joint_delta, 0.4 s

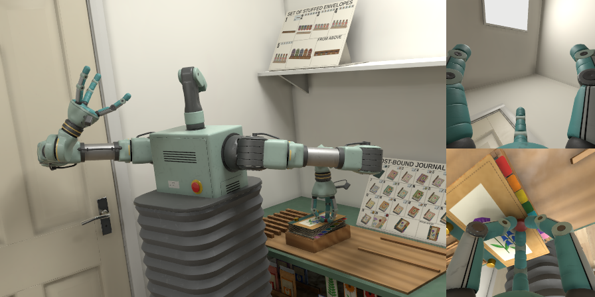R joints 75 49 -89 115 -135 102 19, 429 -228 111, 0 0 -100, -96 -28 0, 14, tips 0 -15 146, 14 7 146, -13 7 146. L joints 82 142 83 106 -82 86 -95, -263 79 720, 53 -39 75, 43 -64 -64, 142, tips 0 82 147, 71 -41 147, -71 -41 147. Torso joints 442. Base. Camera -1237 -1199 756, 74 64 -17, 64 -76 -11

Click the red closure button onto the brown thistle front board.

R505499501503503506500486t500508497i489494495m510493495 L500500500500500500499500 B500500500
